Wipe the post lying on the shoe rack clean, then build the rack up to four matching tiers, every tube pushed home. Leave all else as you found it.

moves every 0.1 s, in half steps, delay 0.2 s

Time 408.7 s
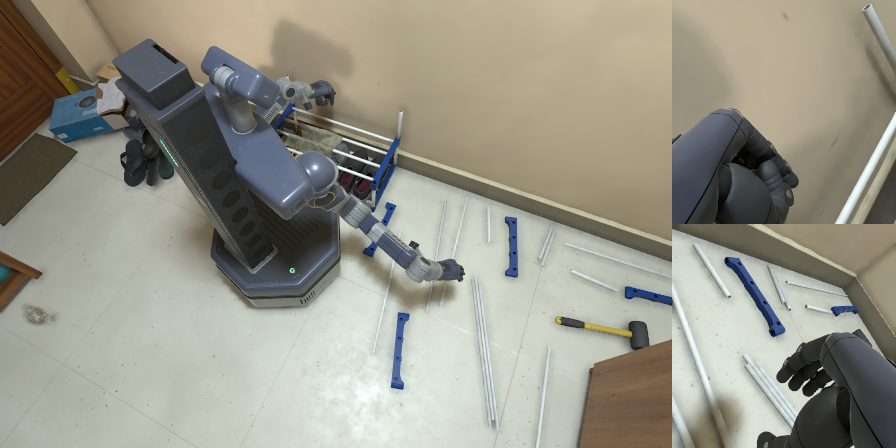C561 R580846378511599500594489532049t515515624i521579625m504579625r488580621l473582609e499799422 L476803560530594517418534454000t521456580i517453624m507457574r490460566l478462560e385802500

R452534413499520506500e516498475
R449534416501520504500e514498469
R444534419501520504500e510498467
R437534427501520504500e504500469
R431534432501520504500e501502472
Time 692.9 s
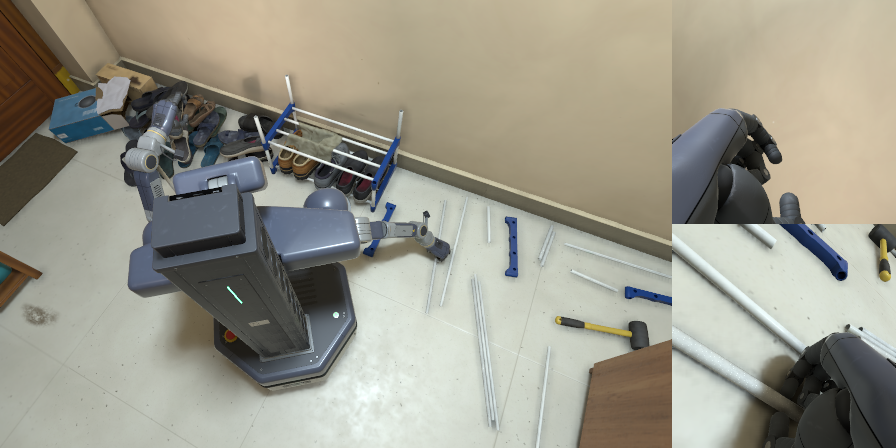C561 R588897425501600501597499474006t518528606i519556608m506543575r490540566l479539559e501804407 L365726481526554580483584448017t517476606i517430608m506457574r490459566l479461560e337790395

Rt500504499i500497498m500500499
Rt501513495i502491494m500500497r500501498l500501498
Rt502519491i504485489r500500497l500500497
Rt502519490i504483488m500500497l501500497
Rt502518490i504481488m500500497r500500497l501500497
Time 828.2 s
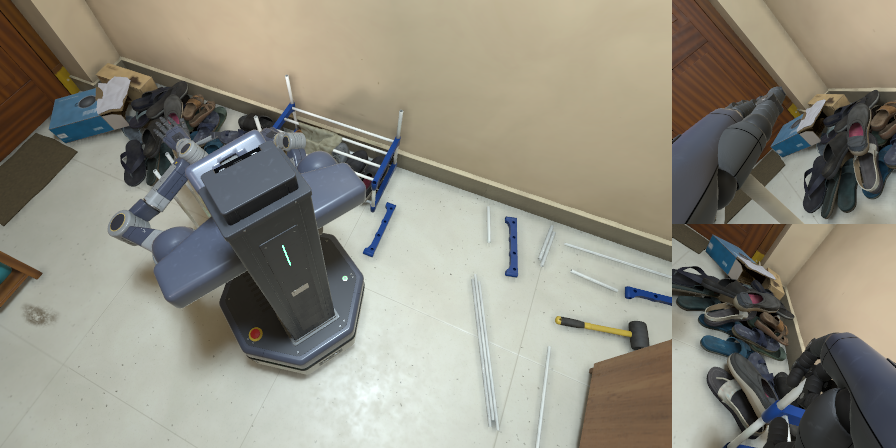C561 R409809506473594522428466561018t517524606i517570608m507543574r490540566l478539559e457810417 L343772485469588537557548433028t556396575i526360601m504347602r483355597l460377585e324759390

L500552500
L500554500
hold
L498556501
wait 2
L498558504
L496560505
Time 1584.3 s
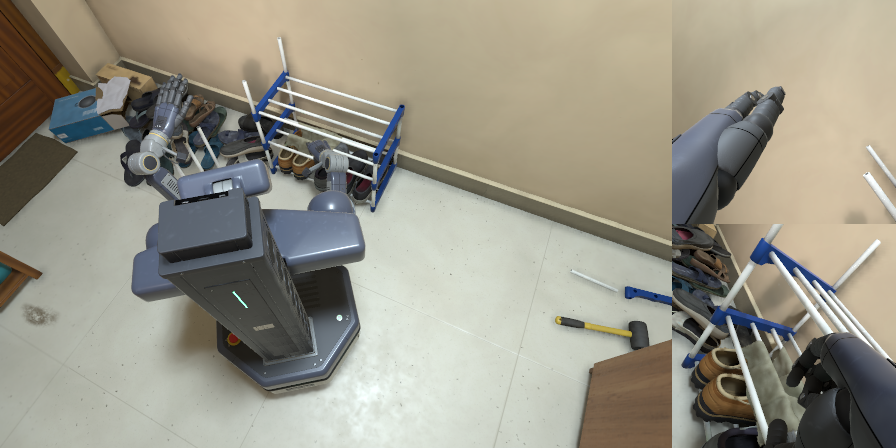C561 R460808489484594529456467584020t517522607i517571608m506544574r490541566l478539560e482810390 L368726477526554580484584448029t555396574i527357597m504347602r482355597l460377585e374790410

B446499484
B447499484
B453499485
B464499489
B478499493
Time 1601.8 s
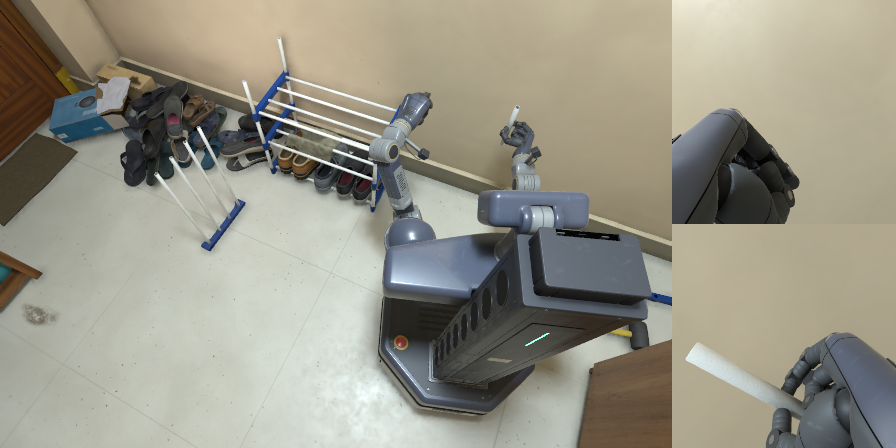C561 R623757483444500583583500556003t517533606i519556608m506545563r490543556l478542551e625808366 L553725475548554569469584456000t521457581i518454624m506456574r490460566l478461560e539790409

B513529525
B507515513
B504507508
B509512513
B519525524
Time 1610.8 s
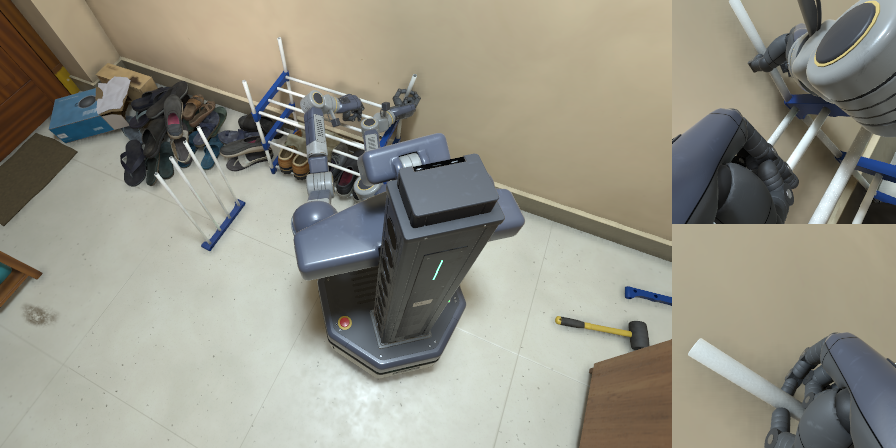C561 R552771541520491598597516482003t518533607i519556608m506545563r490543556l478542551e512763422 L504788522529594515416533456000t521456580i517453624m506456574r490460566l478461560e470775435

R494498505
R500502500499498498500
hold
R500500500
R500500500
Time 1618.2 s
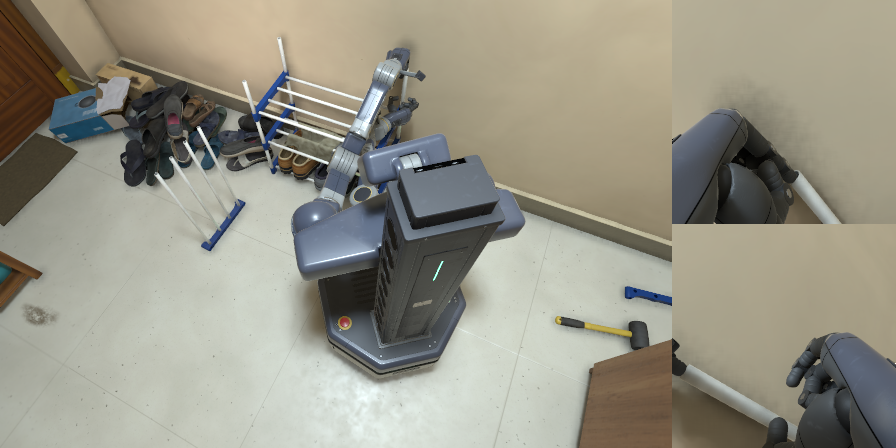C561 R546770530516499599599498484018t517523606i517570607m506543573r490541563l478539557e509764411 L547746540522588542476546415000t521456580i516446626m506456574r490460566l478461560e491753441

R499478486494478472500r500500502l500500502 L497546502i501510497
R500478487494478472500 L498548504i502511497
R500478487495478471500r500499501 L498550504i502512496
R500478487495478471500 L497554502i502513496
R500478487493478470500l501500500 L497556502i502511497
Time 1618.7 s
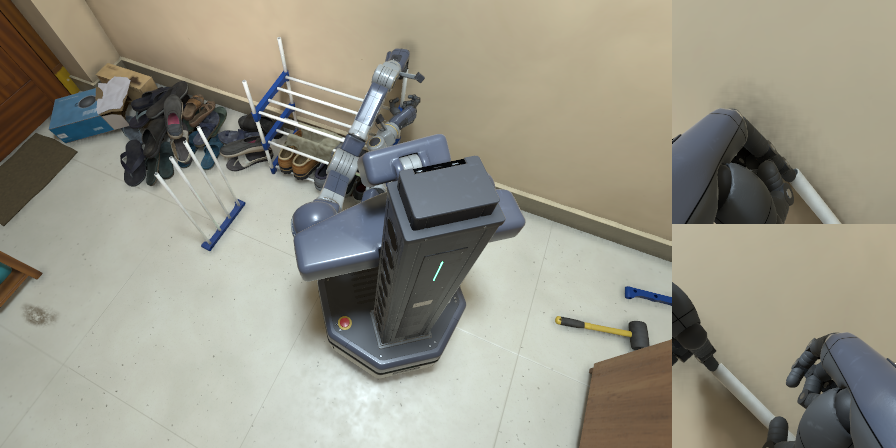C561 R545764526496503600596473505018t517524606i517570607m506544574r490541566l478539560e510771400 L546746539523587543476548416000t521456580i516445626m506456574r490460566l478461560e490755441

R502478489493478470500 L496560505i502511496
R502478489495478471500 L498562504
R502478489495478471500 Li502512495
R499478488494476472500
R500478490494476472500
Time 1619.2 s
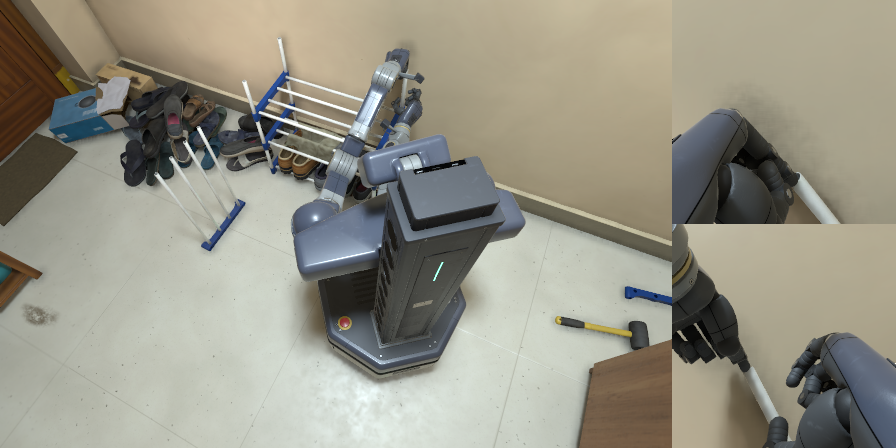C561 R545758522477512597581448526018t517524606i517570607m506544574r490540566l479539560e516782394 L546746539524587544476549416000t521456580i517451625m506456574r490460566l478461560e490756441

R500480490495478471500
R500486490495478471500
R500494490494478472500
R500504490493478470500 Li501508496
R500512490494478469500
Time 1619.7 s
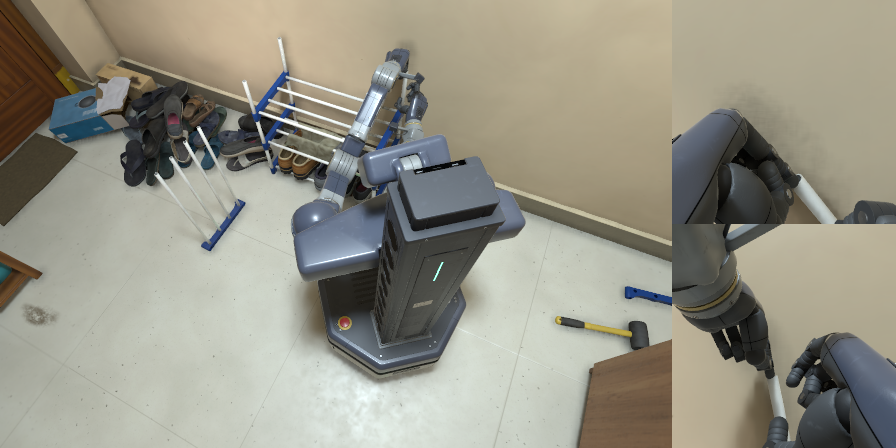C561 R544753518462526589556430544018t517524606i517570607m506544574r490540566l479539560e530796396 L546746539524587544476549416000t521456580i518453624m506456574r490460566l478461560e490756441

R500518490495476471500 Li501507497
R497520490494476472500
R497518490494478472500 L496564505i501506497
R497518490494478472500 Li501506497
R498518491494476472500 Li501505498
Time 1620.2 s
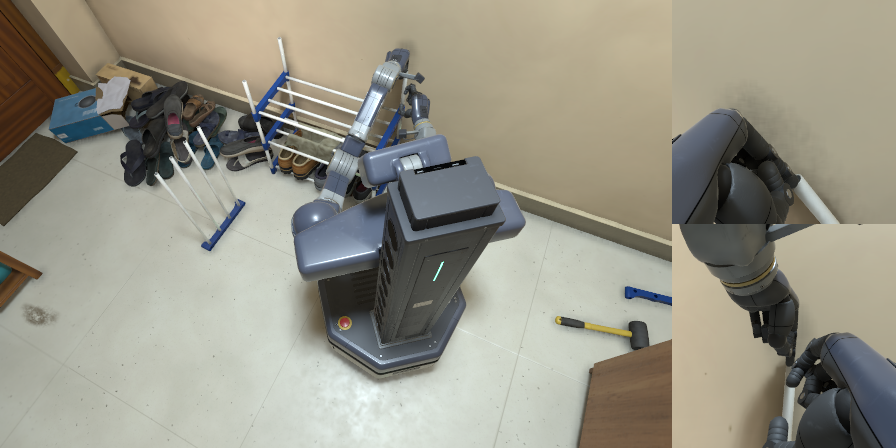C561 R543757515454543578524422557018t517524606i517570607m506544574r490540566l479539560e550806402 L546746539523587544476549416000t521456580i517453624m506456574r490460566l478461560e490756441

R498516491495476471500
R497516490495478471500 Li500504498
R496518491493478470500 Li500503498
R496518491493478470500
R496518491494478472500 Li500503498
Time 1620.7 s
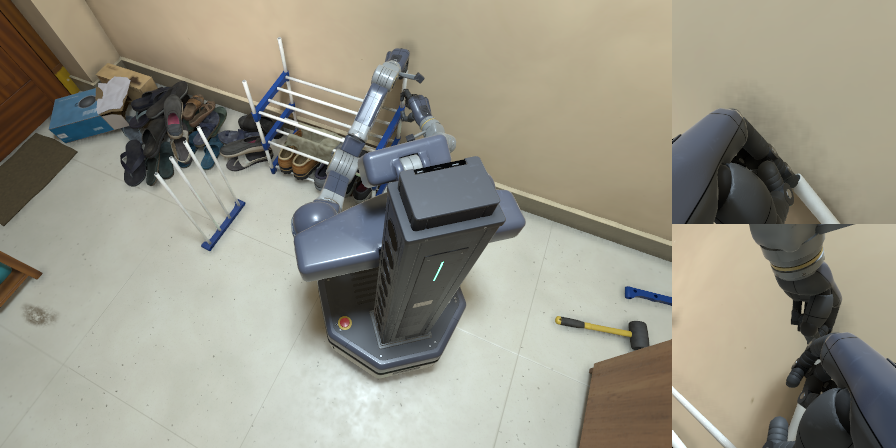C561 R542763511453560565489423563018t517524606i517570607m506544574r490540566l479539560e555806409 L546746539523587544476549416000t521456580i517452625m506456574r490460566l478461560e490756441

R497518492494478472500
R497516492493480475500 Li500503498
R498512494496486481500
R499508496498490487500
hold
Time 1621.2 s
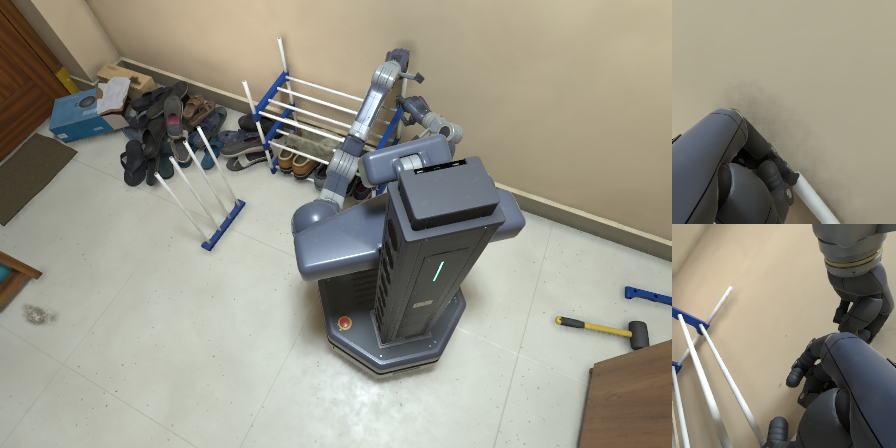C561 R541767508459574553458433561018t517524606i517570607m506544574r490540566l479539560e554803419 L546746539523587544476549416000t521456580i517449625m506456574r490460566l478461560e490756441

hold
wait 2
R500504503
R499506506
hold
R501504502
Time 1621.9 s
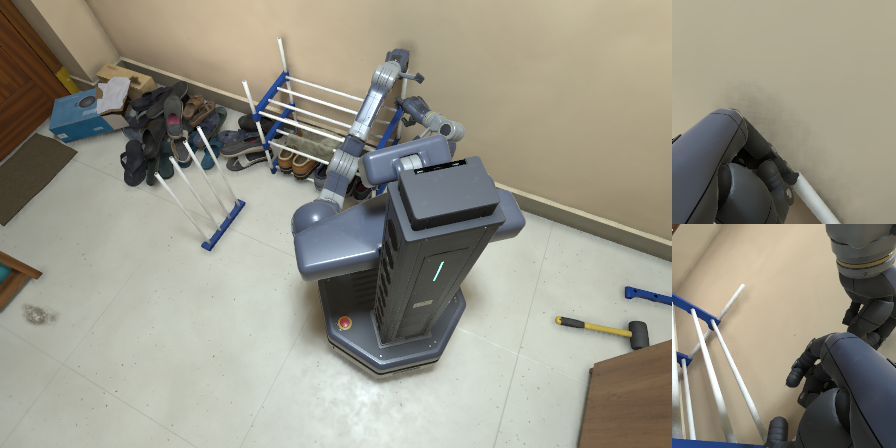C561 R541768507460576551453435560018t517524606i517570607m506544574r490540566l479539560e555802421 L546746539524587544476549416000t521456580i517449625m506456574r490460566l478461560e490756441

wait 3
Li501505498
hold
Li501506498
hold
L498556504
L499542506
L502528506
L502518506
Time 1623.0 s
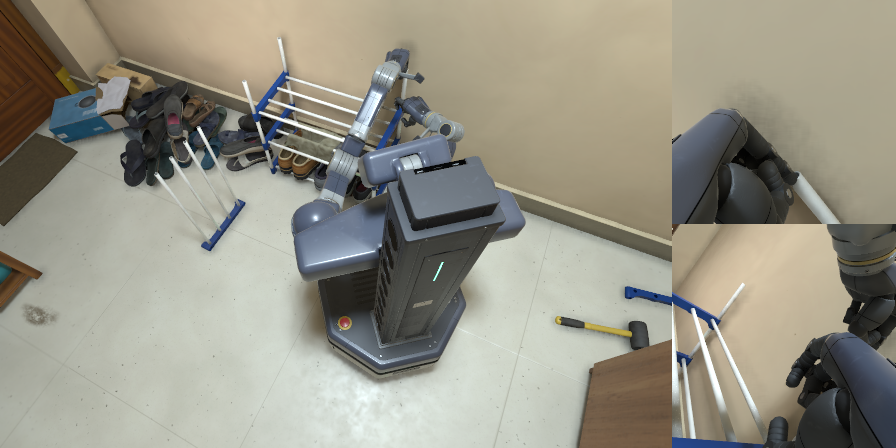C561 R541768508460576551453435560018t517524606i517570607m506544574r490540566l479539560e555802421 L546746539523587544476549416000t521456580i517449625m506456574r490460566l478461560e490756441

L502514503
hold
L499518498i500501499
L496528498i500500499
L494536499
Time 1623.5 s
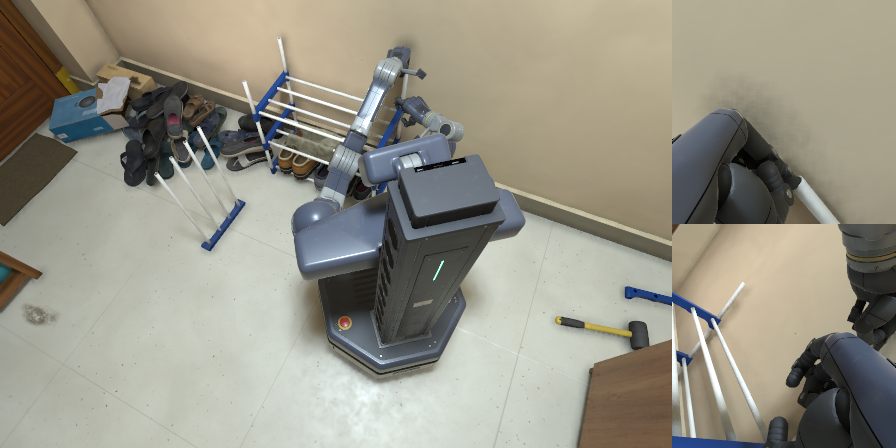C561 R541769508460576551453436560018t517524606i517570607m506544574r490540566l479539560e555802421 L547745540522589541476545414000t521456580i518454624m506456574r490460566l478461560e491752442

L494544499i499499500
L494550502i499499500
L494556502i499498500
L494560502i499498500
L495562504
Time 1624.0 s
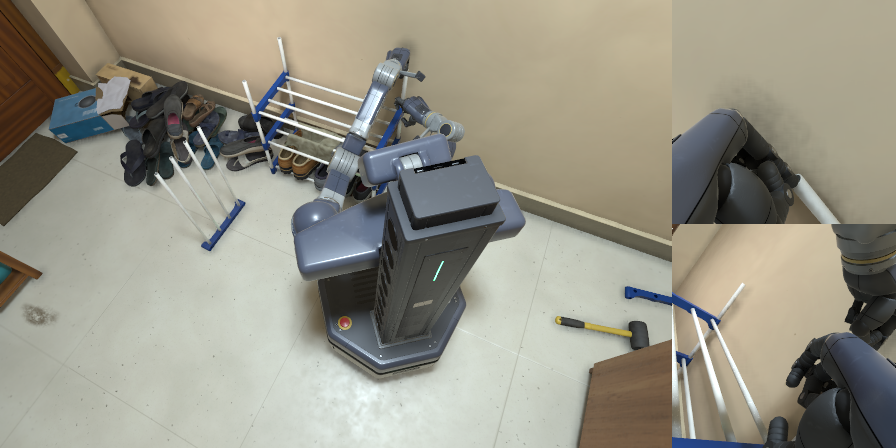C561 R541768508460576551453435560018t517524606i517570607m506544574r490540566l479539560e555802421 L547746540523588543476547415000t521456580i517452625m506456574r490460566l478461560e490754441

L496564505
L498566504
L497566502i500504498
L495566504
hold
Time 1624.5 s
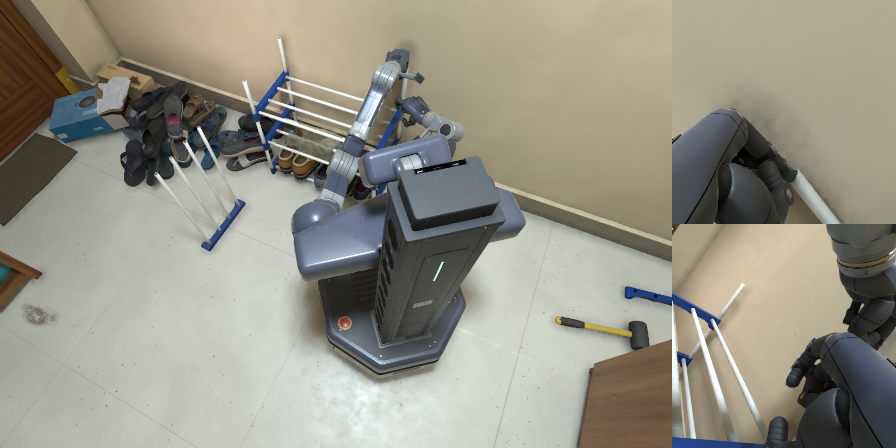C561 R541768507460576551453435560018t517524606i517570607m506544574r490540566l479539560e555802421 L547746540524587544476549416000t521456580i516445626m506456574r490460566l478461560e490756441

L496566505i500506498
hold
Li501507497
hold
Li501508497
Li501509497
Li501509497
L496556505i501510496
L499540506i502510496
L501528504i501509496
L502520503
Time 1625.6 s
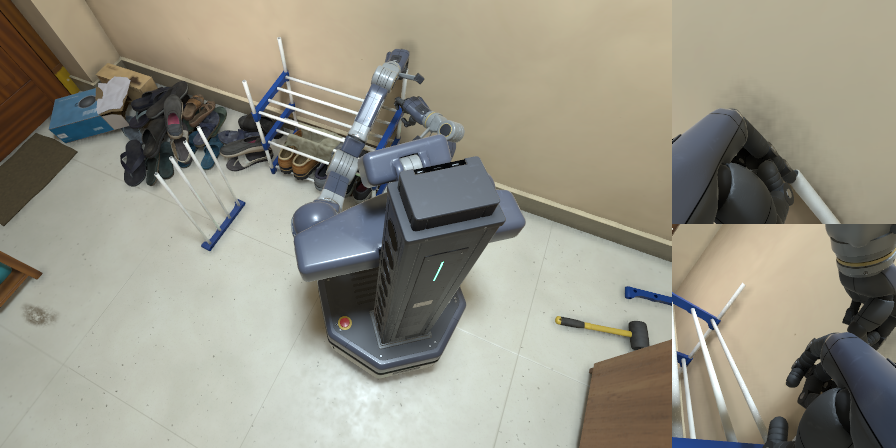C561 R541768507460576551453435560018t517524606i517570607m506544574r490540566l479539560e555802421 L546746540524587544476549416000t521456580i516448626m506456574r490460566l478461560e490756441

L501516502i501504498
Li501504498
L497524500i500500499
L496534498i499499500
L494542499i499498500
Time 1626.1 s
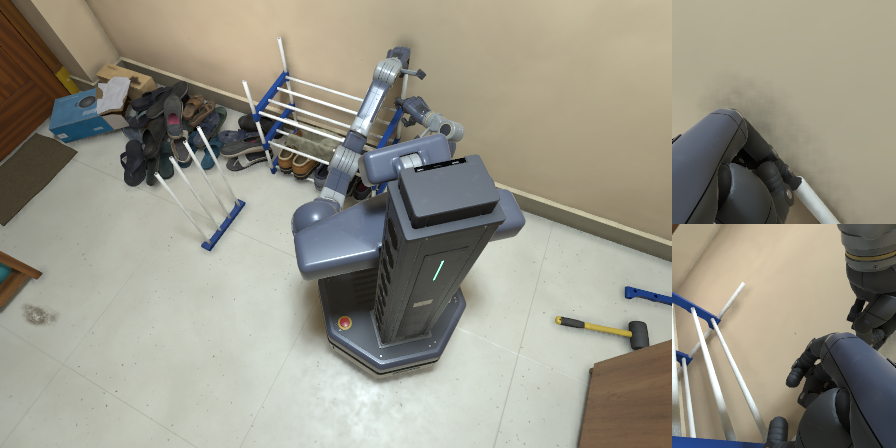C561 R541769508460576551453436560018t517524606i517570607m506544574r490540566l479539560e555802421 L547745540522589541476545414000t521457580i518455623m506456574r490460566l478461560e491752441

L493550500i500501499
L494556502i500500499
L494562502i499500500
L494566502i499499500
L495568504
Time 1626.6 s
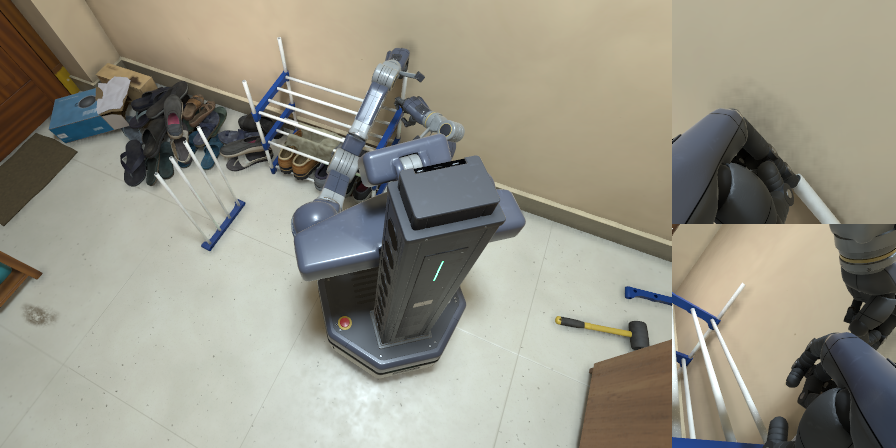C561 R541768508460576551453435560018t517524606i517570607m506544574r490540566l479539560e555802421 L546746540523587543476548416000t521456580i517452625m506456574r490460566l478461560e490755441

L496568505
L496570505
L496572505i501506498
hold
Li501507497
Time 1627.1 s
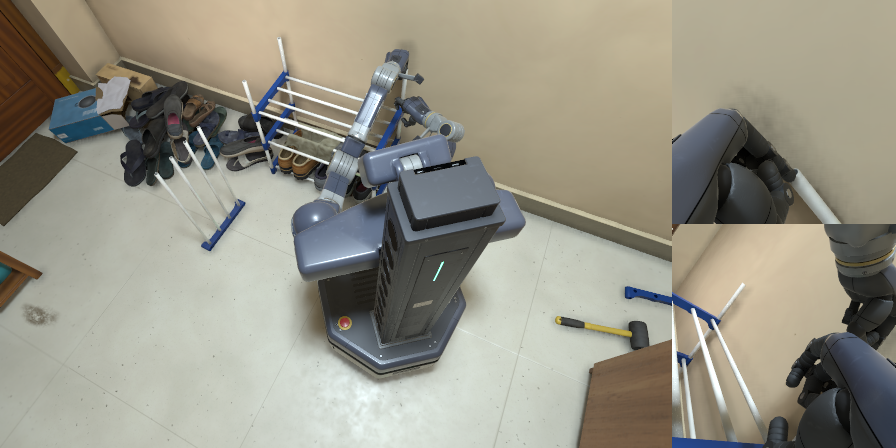C561 R541768507460576551453435560018t517524606i517570607m506544574r490540566l479539560e555802421 L546747539524586544476549416000t521456580i516445626m506456574r490460566l478461560e490757441

Li501508497
hold
Li501509497
hold
Li501510496
hold
Li502511496
L501556504i502512496
L505540504i502512495
L507528502i502511496
L505520504i501507497
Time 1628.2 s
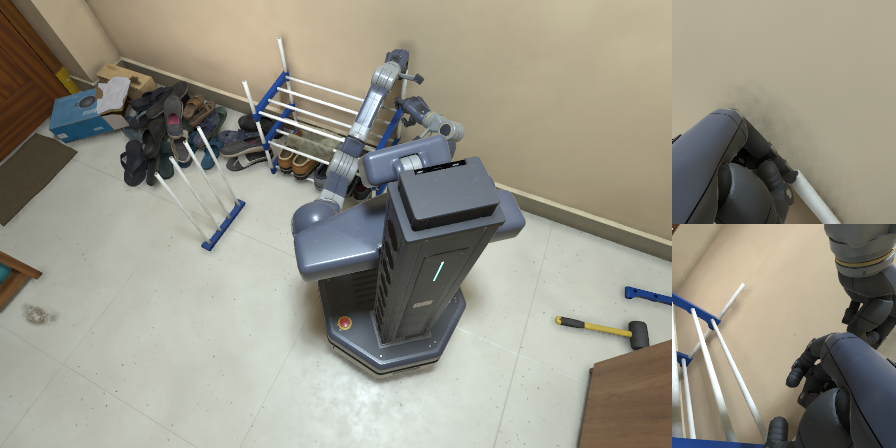C561 R541768507460576551453435560018t517524606i517570607m506544574r490540566l479539560e555802421 L546746539524587544476549416000t521456580i517448626m506456574r490460566l478461560e490756441

L503512500i501506497
R499498498 Li500502499
L499522498i500500499
L496532498i500499500
L496542498i500499500
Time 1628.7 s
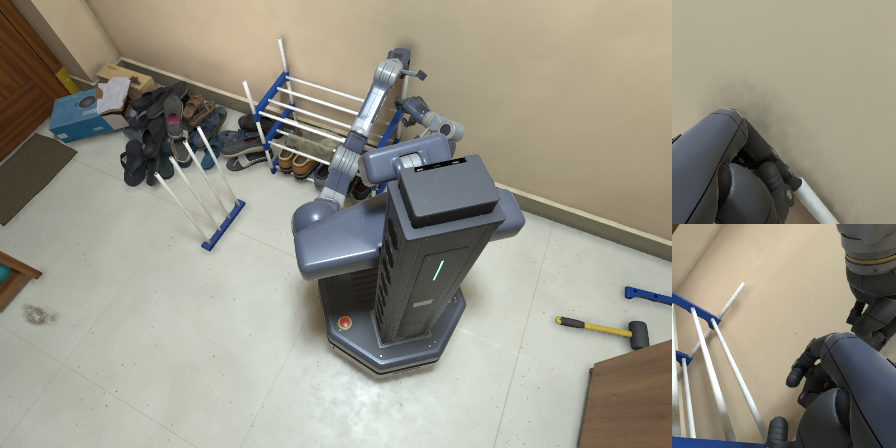C561 R541769508460576551453436560018t517524606i517570607m506544574r490540566l479539560e555802421 L547746540522589540476545414000t521457580i518456623m506456574r490460566l478461560e492753441

L494550499i499499500
L494552499i500501499
L496550501i500500499
L497548502i500500499
L497544502i499499500
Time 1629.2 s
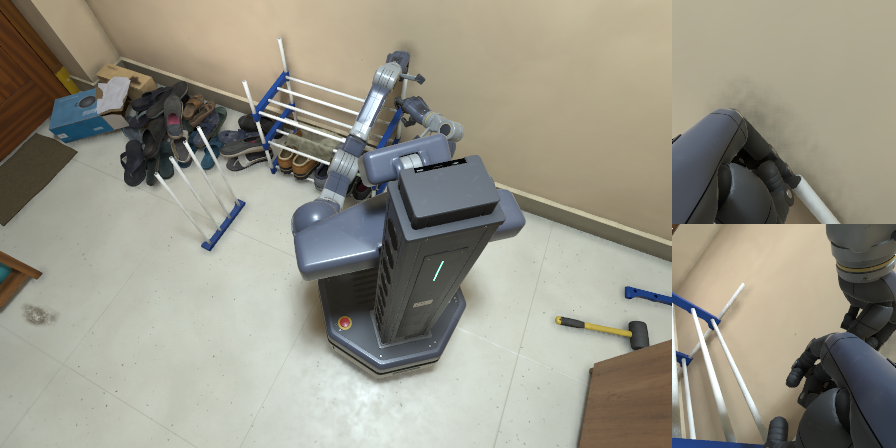C561 R541769508460576551453436560018t517524606i517570607m506544574r490540566l479539560e555802421 L547749539522588542476547415000t521456580i517453624m506456574r490460566l478461560e491756441

L497544500i499499500
L497548500i499498500
hold
hold
hold
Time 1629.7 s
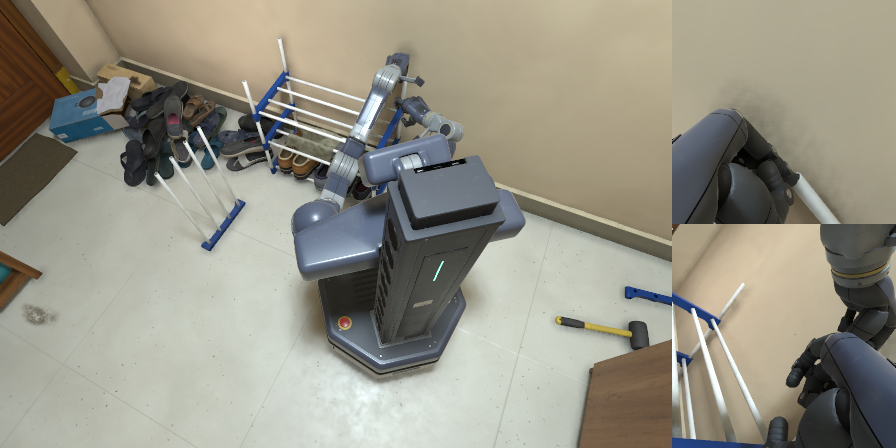C561 R541769508460576551453435560018t517524606i517570607m506544574r490540566l479539560e555802421 L547750539523588543476547415000t521456580i517450625m506456574r490460566l478461560e490758440

hold
Li500502499
L497544502i500502499
L500538503i500502499
L501526504i500502499
L502508506i500502499
L501486504i500501499
L496464498498500501500
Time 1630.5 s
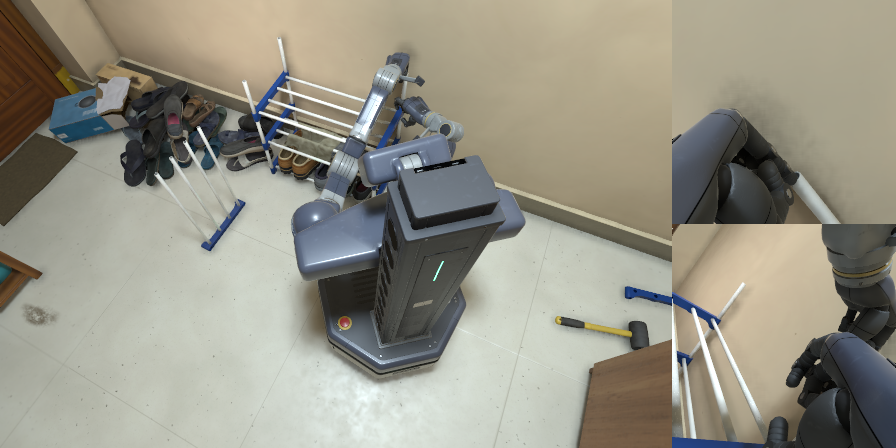C561 R541769508460576551453436560018t517524606i517570607m506544574r490540566l479539560e555802421 L547750540522588542476547415000t521456580i517450625m506456574r490460566l478461560e491757440

L484446489503500500500
L462448476507500500500i500499500e469508506
L441464465510498497500
L425478454513498498500i500499500
L416482448513500498500i500499500
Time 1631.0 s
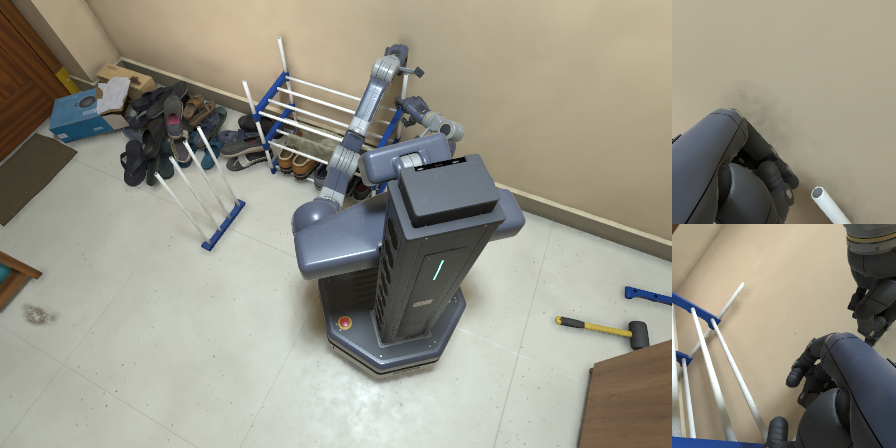C561 R541769508460576551453435560018t517524606i517570607m506544574r490540566l479539560e554802421 L543741538521588542476547415000t521456580i517454624m506456574r490460566l478461560e489753442

L409486446513500498500
L409488446514498499500i500499500
L409488446514498499500
L409486446516500498500i499497501
L409486446516500498500
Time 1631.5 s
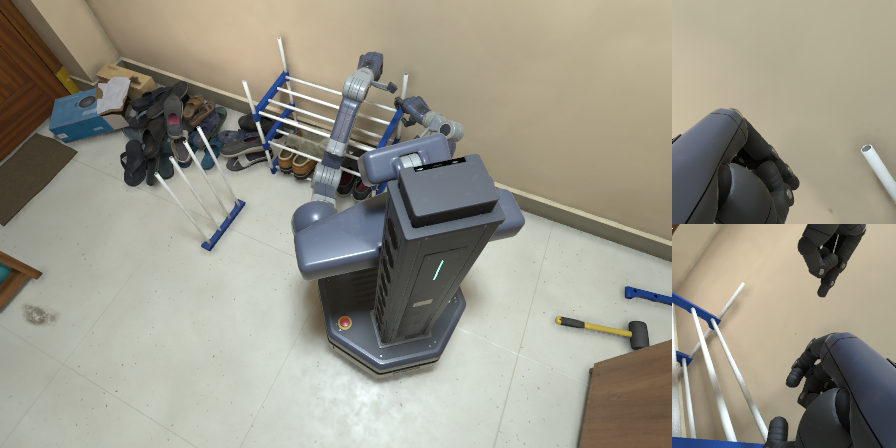C561 R541769508460576551453436560018t517524606i517570607m506544574r490540566l479539560e554802421 L520736525522581554478558422000t521456580i518455623m506456574r490460566l478461560e474770438

L410488448513498498500i500498501
L410488448513498498500i500498501
L411486445516500498500
L411486445516500498500
L410486448513498498500
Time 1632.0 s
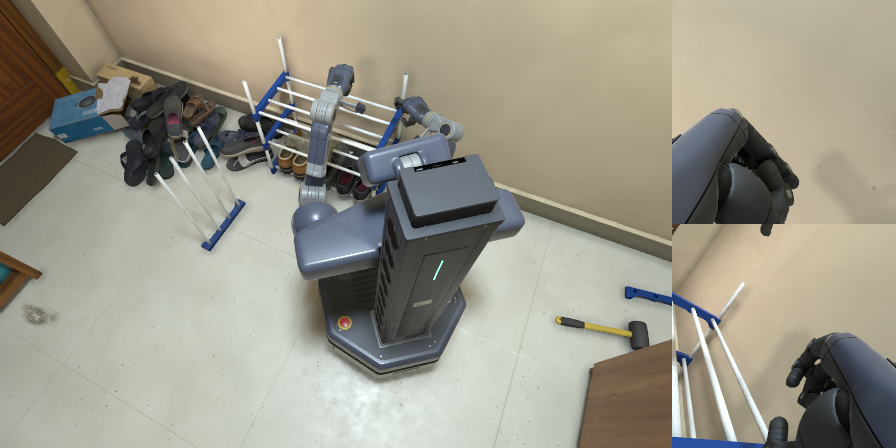C561 R541769508460576551453436560018t517524606i517570607m506544574r490540566l479539560e554802421 L496732511523572566481570431000t521456580i518453624m506456574r490460566l478461560e461782429

L410486448513498498500
L410486448516500498500
L415488451514500499500
L425488454513498498500
L445492467509500498500
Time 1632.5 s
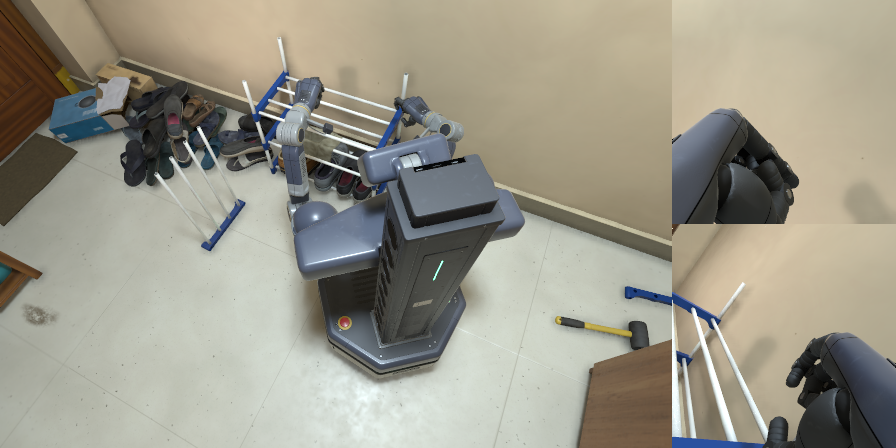C561 R541769508460576551453436560018t517524606i517570607m506544574r490540566l479539560e554802421 L471728497524560576483580442000t521456580i518453624m506456574r490460566l478461560e452790418

L464494479506500501500
L483498490503500500500
L496498495
hold
hold
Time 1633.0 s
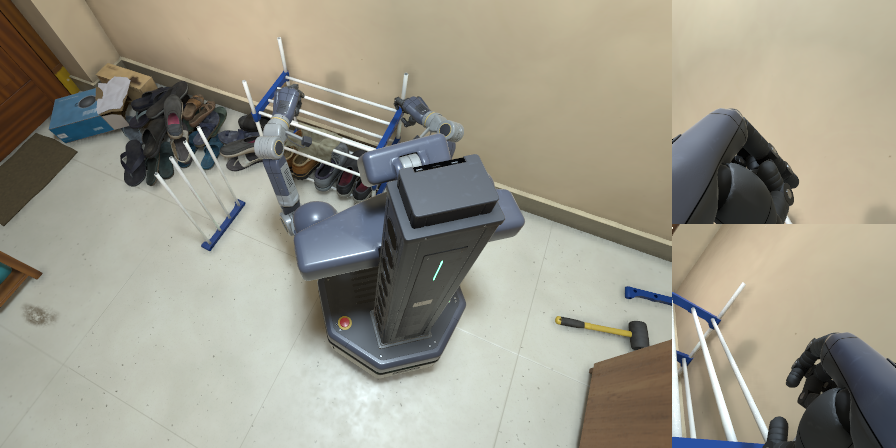C561 R541769508460577551453436560018t517524606i517570607m506544574r490540566l479539560e554802421 L458726489524554581484584448000t521456580i518453624m506456574r490460566l478461560e447793413

B499499500
B496495497
B491487493
B486479488
B480471483
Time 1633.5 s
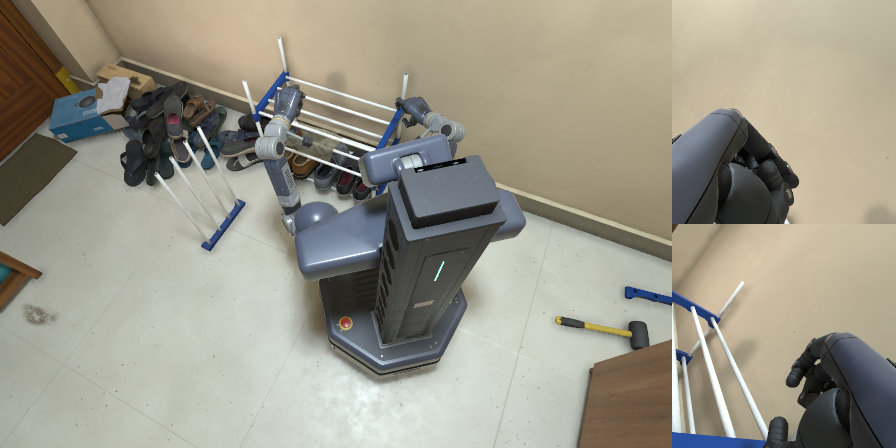C561 R543769507461577551453436561018t517524606i517570607m506544574r490540566l479539560e556802420 L460726489525554580484584448000t521456580i518453624m506456574r490460566l478461560e448793413

B475464479
B470458476
B467453474
B464449471
B462447469
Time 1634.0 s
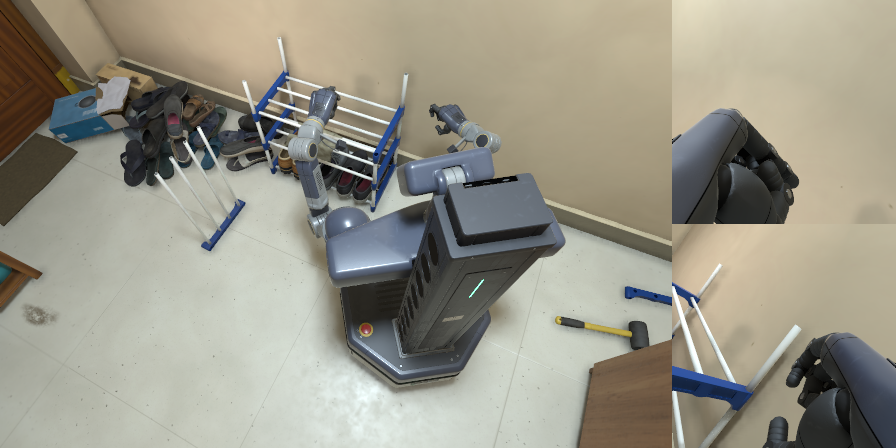C561 R575769496465577554458436564018t517524606i517570607m506544574r490540566l479539560e578802410 L491725484531554578480584450000t521456580i518453624m506456574r490460566l478461560e471793410

B461446469
B461446469
B462448470
B465451471
B468454474
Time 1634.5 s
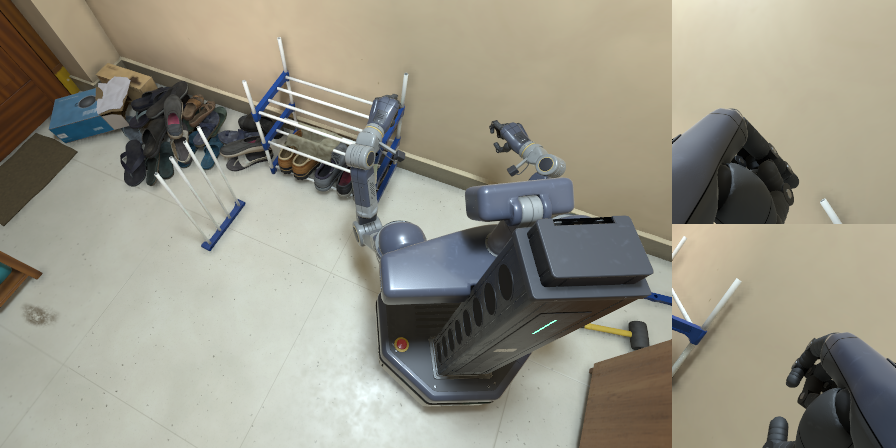C561 R624769474471576558466436569018t517524606i517570607m506544574r490540566l479539560e616802389 L539725472540554574474584452000t521456580i518453624m506456574r490460566l478461560e510793401

B471459477
B476466480
B481473484
B487481489
B493489494
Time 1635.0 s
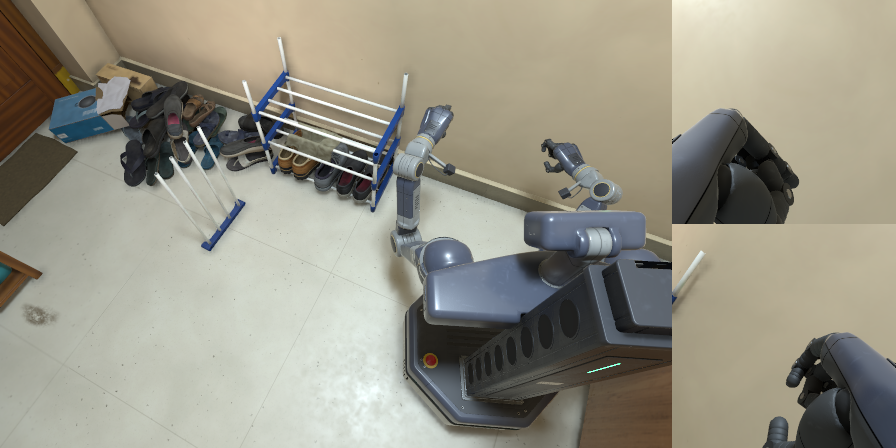C561 R659769453476576560473435571018t517524606i517570607m506544574r490540566l479539560e645802368 L574725459546554570470584455000t521456580i518453624m506456574r490460566l478461560e540793390

hold
hold
hold
hold
hold
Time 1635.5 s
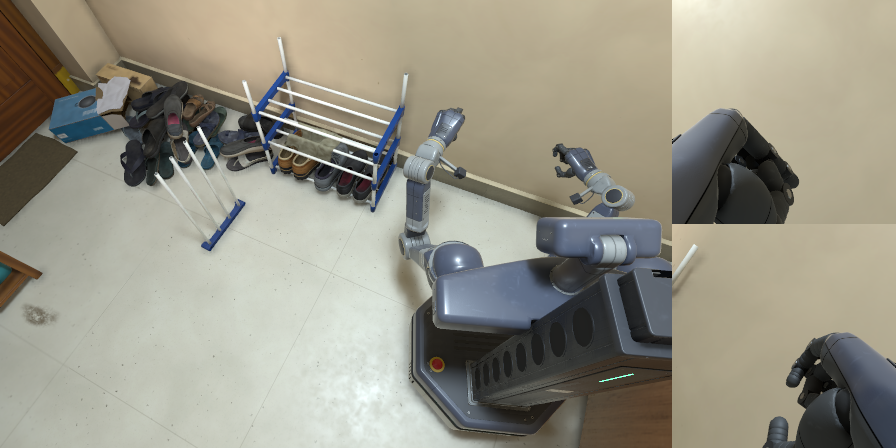C561 R664769450477577560473436572018t517524606i517570607m506544574r490540566l479539560e651802363 L580726457547554569469584455000t521456580i518453624m506456574r490460566l478461560e547793387

hold
R517506500498506501500t500501500i500498500
R537516499495512504500t500502500r500500499
R563530500492520506500t499500500i500500501r501500500
R583540500489526508500t500503499i500497499m500500499r500500499l500500499
R593544500489530508500t500500501i500499500m499500500r500501500l500501500
